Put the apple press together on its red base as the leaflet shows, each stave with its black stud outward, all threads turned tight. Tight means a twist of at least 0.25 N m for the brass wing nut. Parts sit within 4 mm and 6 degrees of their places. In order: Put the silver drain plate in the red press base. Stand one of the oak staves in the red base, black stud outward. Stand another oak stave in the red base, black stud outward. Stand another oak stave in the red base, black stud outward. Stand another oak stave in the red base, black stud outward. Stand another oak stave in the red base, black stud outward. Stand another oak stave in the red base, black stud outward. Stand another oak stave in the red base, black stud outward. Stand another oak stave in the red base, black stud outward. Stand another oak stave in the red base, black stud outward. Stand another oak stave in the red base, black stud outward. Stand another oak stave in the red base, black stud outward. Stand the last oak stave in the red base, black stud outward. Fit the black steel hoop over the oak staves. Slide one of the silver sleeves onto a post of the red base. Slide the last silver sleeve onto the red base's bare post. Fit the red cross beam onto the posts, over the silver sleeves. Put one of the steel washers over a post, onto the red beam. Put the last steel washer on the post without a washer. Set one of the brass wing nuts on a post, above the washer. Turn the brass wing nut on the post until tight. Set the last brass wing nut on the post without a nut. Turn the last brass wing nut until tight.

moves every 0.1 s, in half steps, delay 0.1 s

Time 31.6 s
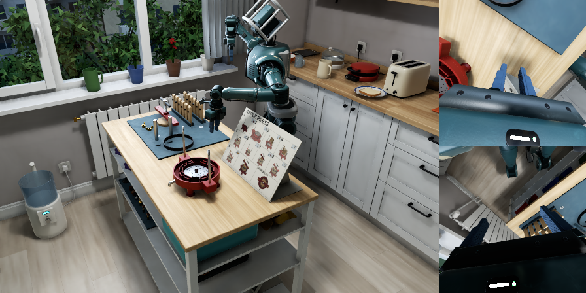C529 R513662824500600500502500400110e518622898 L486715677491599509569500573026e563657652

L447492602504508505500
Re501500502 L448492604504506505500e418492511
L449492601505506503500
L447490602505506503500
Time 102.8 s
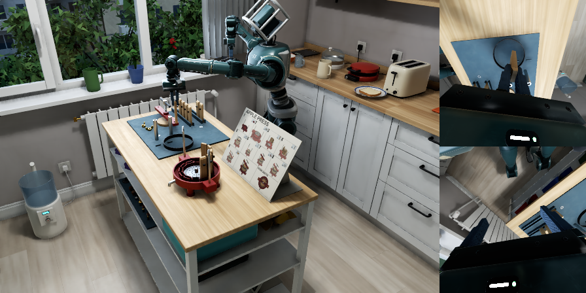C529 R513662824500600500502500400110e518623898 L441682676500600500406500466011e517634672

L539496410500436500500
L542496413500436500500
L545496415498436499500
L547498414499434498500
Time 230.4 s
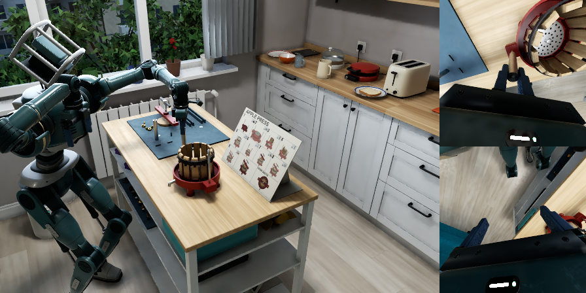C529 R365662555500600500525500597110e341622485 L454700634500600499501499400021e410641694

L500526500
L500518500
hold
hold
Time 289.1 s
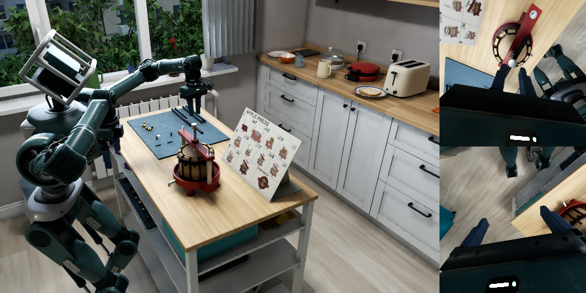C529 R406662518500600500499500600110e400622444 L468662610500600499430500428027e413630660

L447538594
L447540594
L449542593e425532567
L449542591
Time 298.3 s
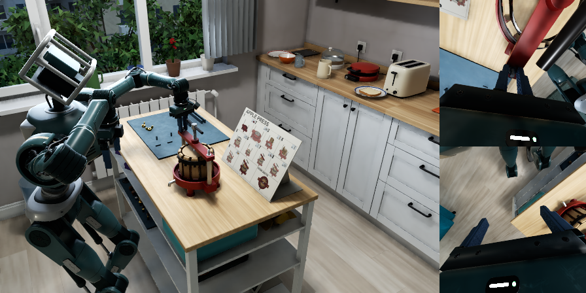C529 R406662518500600500499500600110e400622444 L454694634500600499430499429018e395645680

hold
L500500500500500500510
L500500500500500500509
hold
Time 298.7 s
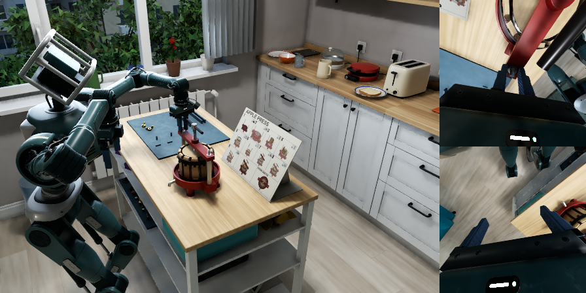C529 R406662518500600500499500600110e400622444 L454694634500600499430499429027e395645680

hold
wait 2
L500484500
L499466502e501482496
L492454515502498499500
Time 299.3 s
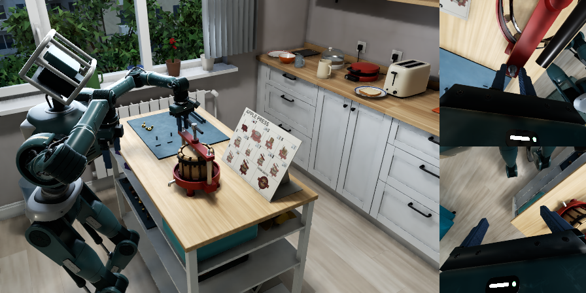C529 R406663518500600500499500600110e400622444 L454691634500600499430499429027e395644679

L480458533502494499500
L464482558500484500500
L453508577500472500503
L448526587501466502500
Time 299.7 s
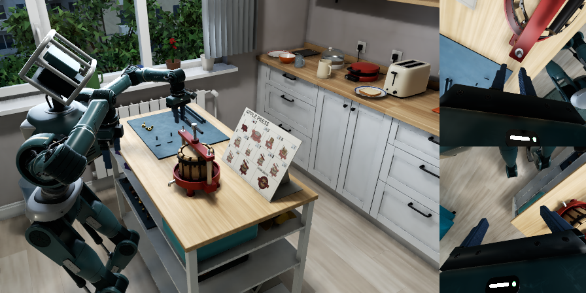C529 R406662518500600500499500600110e400622444 L447686645500600499439500421027e385645685

L448534587501466502500
L448536587500466500500
L448536587500464500500
L448534587500464500500
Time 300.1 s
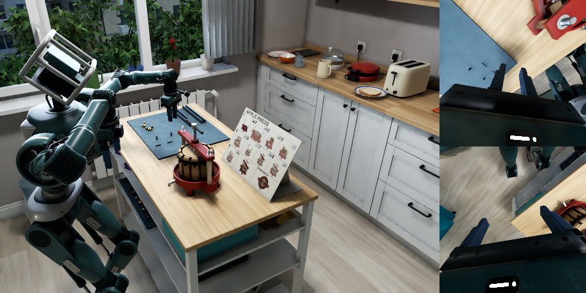C529 R406662518500600500499500600110e400622444 L436694663500600499461499408030e367653690

L448534587502464499500
L448534587502466499500
L448534587501466502503
L448534587501466502500e438530492
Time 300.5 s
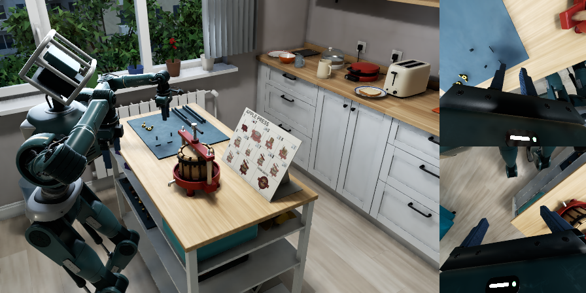C529 R406662518500600500499500600110e400622444 L424701682500600499486499401033e351659690

L448536587502464499500e443530491
L449536587502464499500
L448536587500466500500
L448534587500466500500
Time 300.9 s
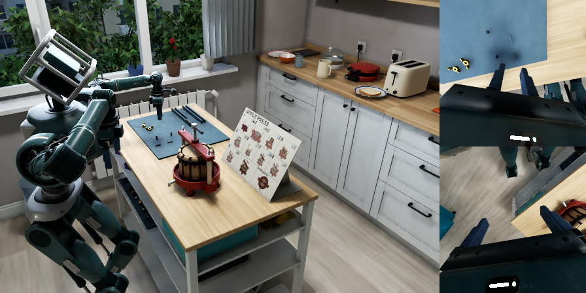C529 R406662518500600500499500600110e400622444 L413709700500600499512499401033e340663688

L448534587502464499503
L448534587502464499500e473510491
L448536587500464500500e484510494
L449540587500466500500e491506496
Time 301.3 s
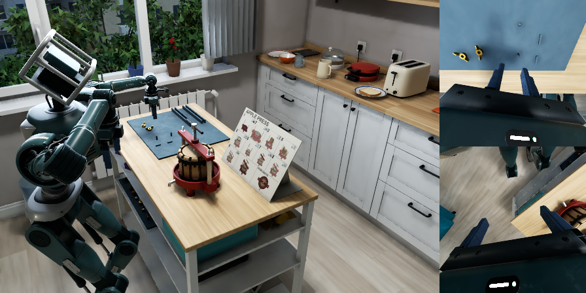C529 R406662518500600500499500600110e400622444 L401717719500600499537499407036e334665687

L451544584501466502500e498502499
L453554577502472501500e504504501
L461562569502478499500e511504503
L472568549e513506503
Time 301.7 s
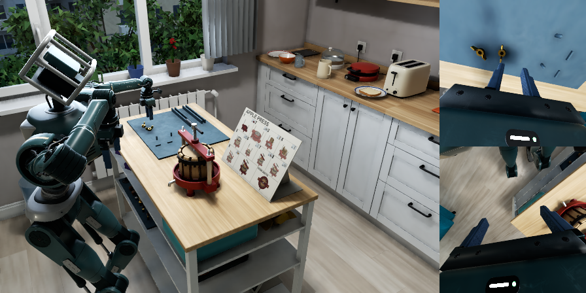C529 R406662518500600500499500600110e400622444 L391728735500600499556500417036e335666687

L483566530500496500500
L494548514
L497532505
L502514499
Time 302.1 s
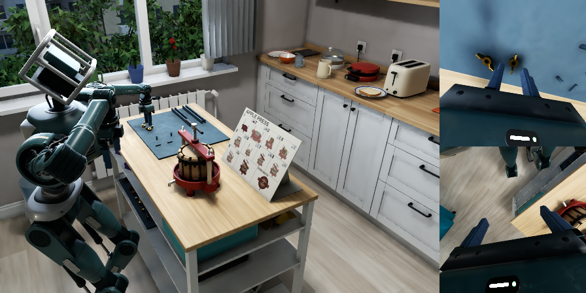C529 R406662518500600500499500600110e400622444 L388739740500600499558500418036e338666688

hold
hold
hold
L499516498
L501532498
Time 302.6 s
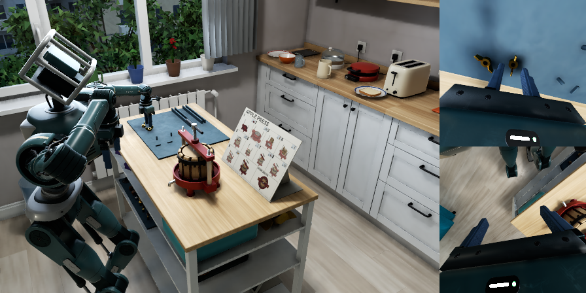C529 R406662518500600500499500600110e400622444 L388739739500600500558500418036e338666688

L501536498
L502530499
L502518499e501508498
hold
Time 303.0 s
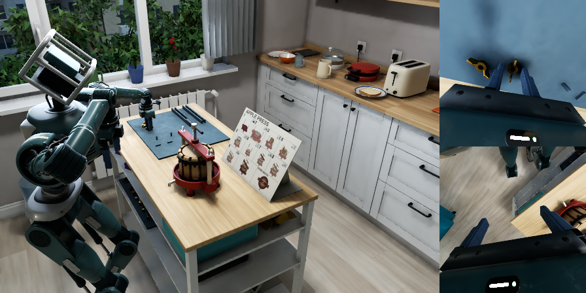C529 R406662518500600500499500600110e400622444 L389746739499600500558500418036e340667688

hold
L500500500500500500464
hold
hold
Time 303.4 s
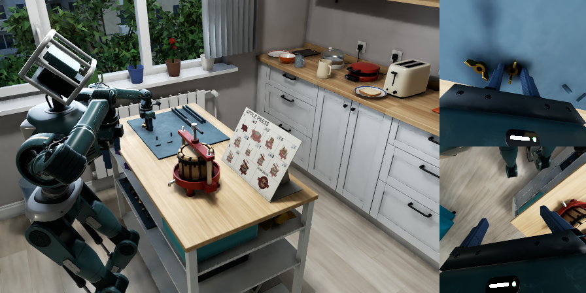C529 R406662518500600500499500600110e400622444 L389747739500600500558500418029e340668688

hold
hold
hold
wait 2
L500480500
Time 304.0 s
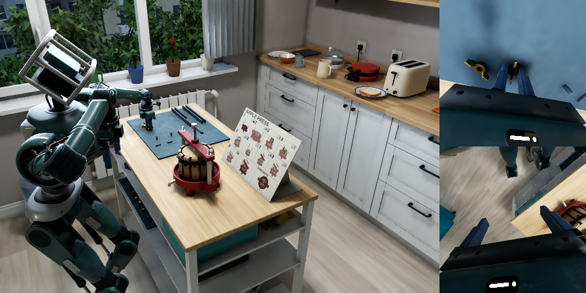C529 R406662518500600500499500600110e400622444 L389747739500600500558500418022e340668688

L501458498
L507432488
L515416473
L529418448e475498492
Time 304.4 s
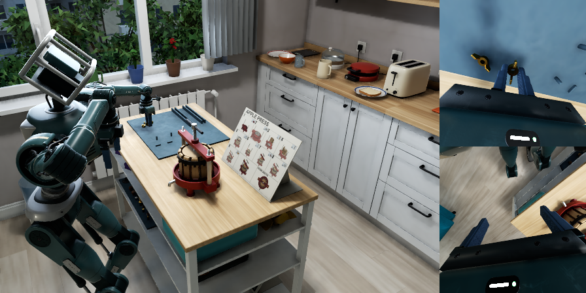C529 R406662518500600500499500600110e400622444 L391734736500600500558500418022e336666687

L542432426e484504494
L551442415
L552448411500502500500
L551452409
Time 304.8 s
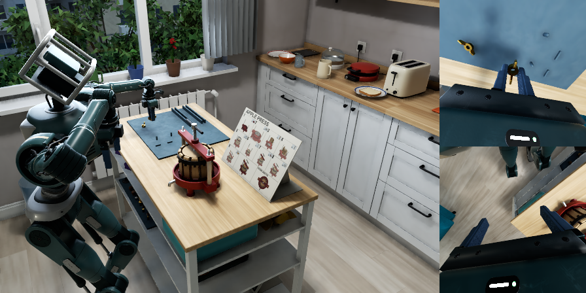C529 R406662518500600500499500600110e400622444 L400720720500600500557500418022e333665686

L552452411
L554452410498502501500e527494509
L554452410e536494511
L552450411e543492511
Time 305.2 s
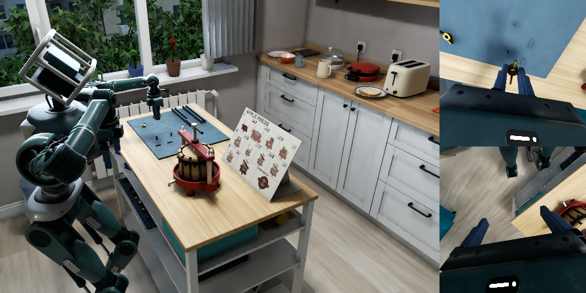C529 R406663518500600500499500600110e400622444 L412710701500600501556500417022e339664688

L552450411498502501500
L552450411
L552452411
L552452413
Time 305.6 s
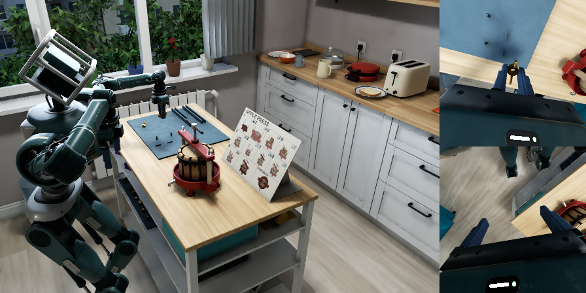C529 R406662518500600500499500600110e400622444 L423699682500600500555500417022e351659690

L552450413500502500500
L552450411
L552450411498502499500
L552452413
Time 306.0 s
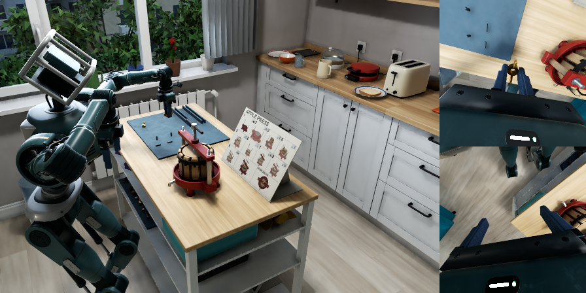C529 R406663518500600500499500600110e400622444 L435688663500600500554500416022e367652690

L553452415500502500500e583454479
L552452413500502500500
L552450413
L552452413
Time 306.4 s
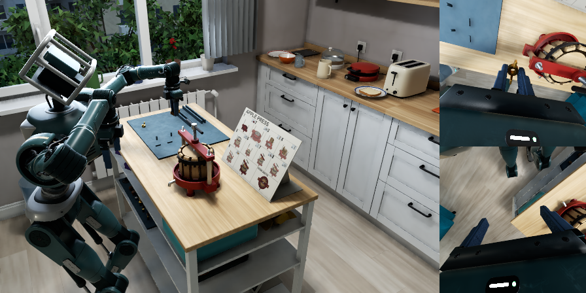C529 R406663518500600500499500600110e400622444 L446678645500600500554500416022e386643684

L552450413500502500500
L552450411
L552452413499502498500
L552454413e566456430
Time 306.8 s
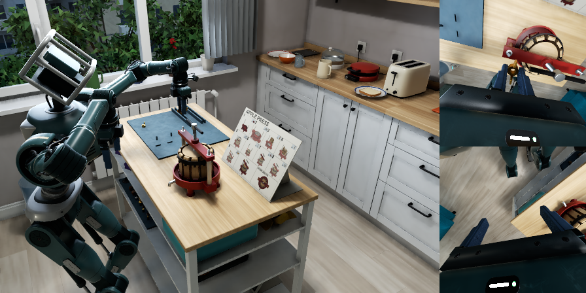C529 R406663518500600500499500600110e400622444 L457667626500600500553500415022e403634672

L554456410e561456423
L555460408500502500500
L557464405
L557474405
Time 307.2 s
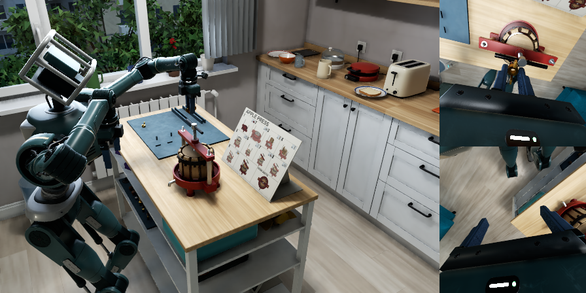C529 R406662518500600500499500600110e400622444 L469658606499600500552500414022e416626653

L557486405499502498500
L557506405
L556528410
L546560427
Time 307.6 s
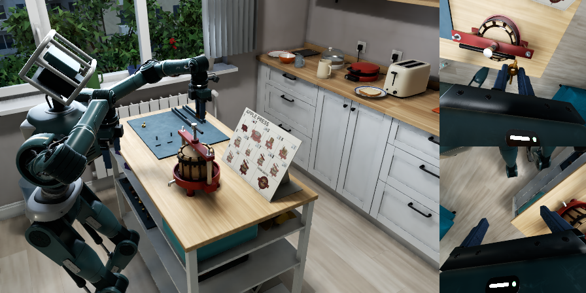C529 R406662518500600500499500600110e400622444 L481659586500600500551500414022e425625632

L535584447
L521592471
L509584489
L501562498498500501500
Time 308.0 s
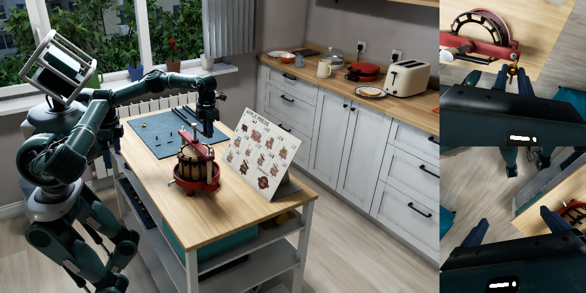C529 R406662518500600500499500600110e400622444 L486677579500600500551500414022e430633626

L500536500
L500516500
hold
hold
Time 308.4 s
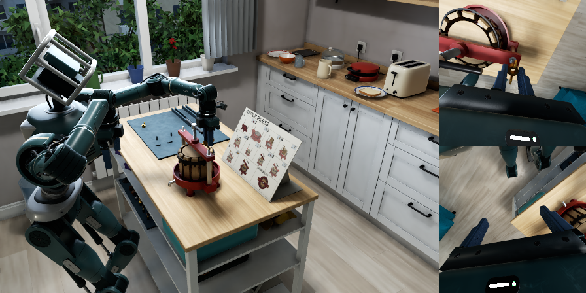C529 R406662518500600500499500600110e400622444 L486682578500600500551500414022e430636627

hold
L498508501
L498518501
L498524501500502500500
L500522500
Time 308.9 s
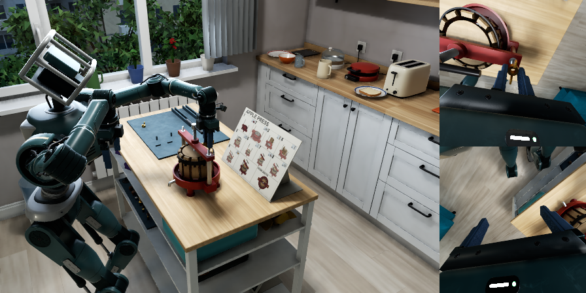C529 R406662518500600500499500600110e400622444 L486685579500600500551500414022e430637628

L500520500
L501518502
L501516502
L500516500
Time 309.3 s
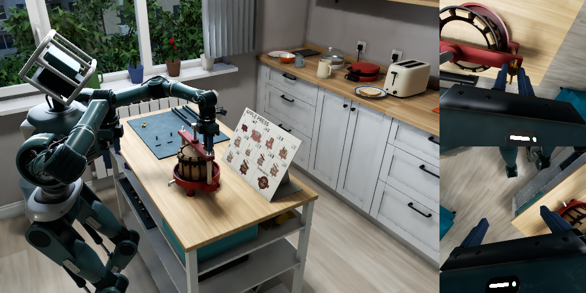C529 R406662518500600500499500600110e400622444 L486689579500600500550500414022e431639629

L500516500
L500516500
hold
hold
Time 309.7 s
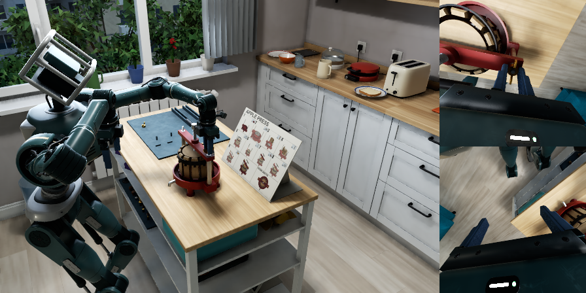C529 R406662518500600500499500600110e400622444 L486692579500600500550500414022e431640629

hold
L500500500500500500524
hold
hold
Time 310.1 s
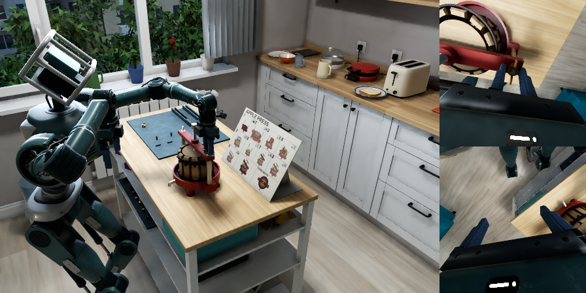C529 R406662518500600500499500600110e400622444 L486692579500600500550500414037e431640629

hold
hold
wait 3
L501490502500498500500
L502482501
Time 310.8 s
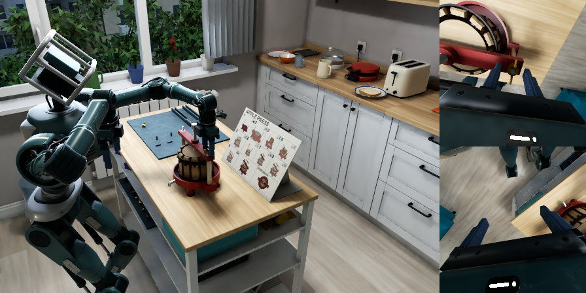C529 R406663518500600500499500600110e400622444 L486691579500600500551500414046e431640629

L503484497
L508496492
L524500495
L539502499
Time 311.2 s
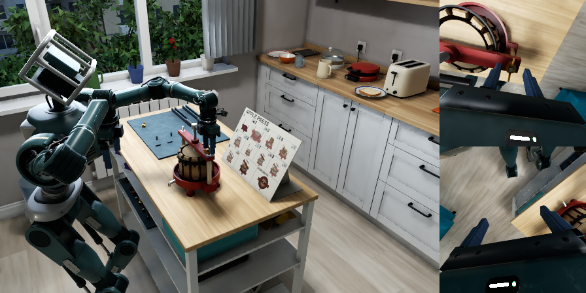C529 R406662518500600500499500600110e400622444 L488689578500600500551500414046e431639626

L540502489
L534502472
L518500460
L501500452
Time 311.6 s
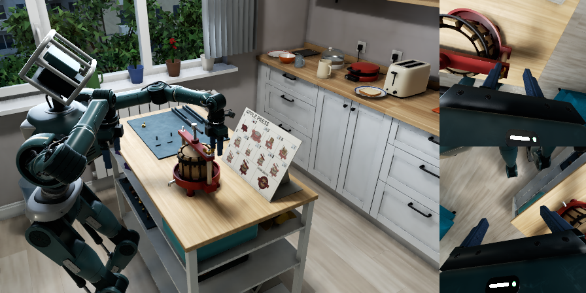C529 R406662518500600500499500600110e400622444 L495689574499600500551500414047e433641614

L479500456499500498500
L464500468
L457498489
L455498509
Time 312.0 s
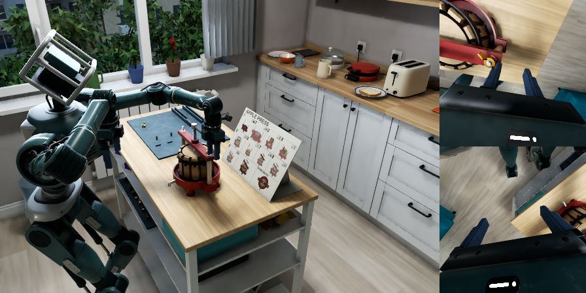C529 R406663518500600500499500600110e400622444 L489690567500600500551500414046e433640616

L464500529
L480500541
L500500546
L518500543
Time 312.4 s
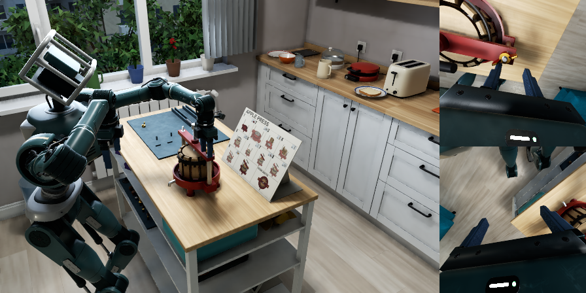C529 R406662518500600500499500600110e400622444 L485689574501600499551499414045e431639627

L535502530
L545502512
L545502491
L538502473
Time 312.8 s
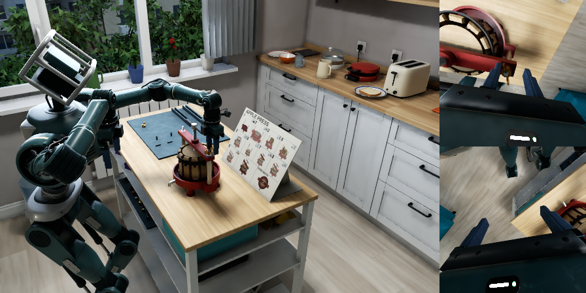C529 R406662518500600500499500600110e400622444 L493690577500600500551500414046e432641621

L520500459
L501500452
L480500458
L464500468
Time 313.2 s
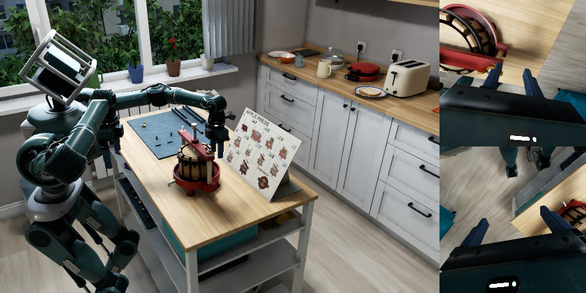C529 R406663518500600500499500600110e400622444 L494690569500600501551500414046e433641613

L456500490
L455500509e494484554
L466500528
L480500541
